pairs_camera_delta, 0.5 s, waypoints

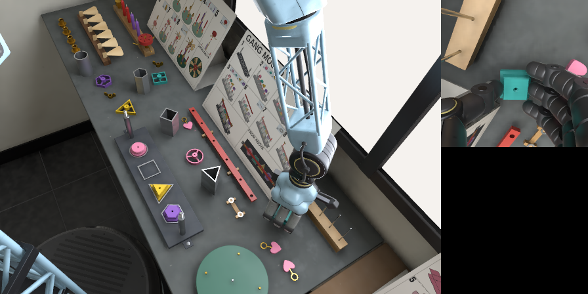R 177 176 947, -6 59 80, -54 66 -52, 31, tips 0 -27 176, 30 23 177, 0 28 179, -30 23 177. Camera 905, 6 -57 -82

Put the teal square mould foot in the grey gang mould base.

position x=+0 y=-7 z=-10 rotation rx=+0.0 ry=-0.1 rz=+0.1 grip=-15 thumb thumb_x=+0 thumb_y=+4 thumb_z=-1 index index_x=+0 index_y=-1 index_z=+0 middle middle_x=+0 middle_y=-7 middle_z=-2 ring ring_x=+0 ring_y=-1 ring_z=+0
